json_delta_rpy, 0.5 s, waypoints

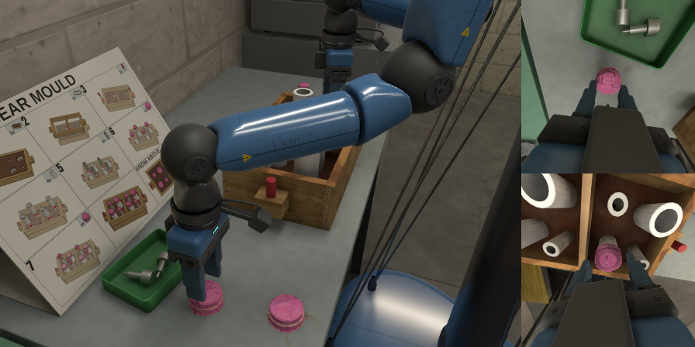R 307 -10 157, 0 0 -100, 39 -92 0, 65. L 378 467 51, 0 0 -100, 1 -100 0, 41. Base. Camera 128 869 555, 30 -77 -55, -93 -37 0

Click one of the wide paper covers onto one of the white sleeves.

{"right": {"position": {"x": -0.8, "y": -0.3, "z": -0.2}, "rotation": {"roll": 0.0, "pitch": -0.1, "yaw": 0.0}, "grip": 0.34}, "left": {"position": {"x": 0.1, "y": 0.0, "z": 0.5}, "rotation": {"roll": 0.1, "pitch": 0.0, "yaw": 0.0}, "grip": 0.72}}
